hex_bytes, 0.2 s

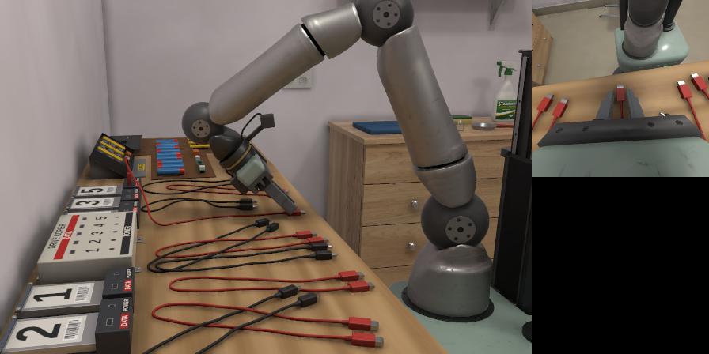R 44 313 1004, 70 71 8, 12 0 -99, 24. Camera 335, 0 25 97, 100 0 0

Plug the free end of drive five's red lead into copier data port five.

7EF80482F800800800C8B
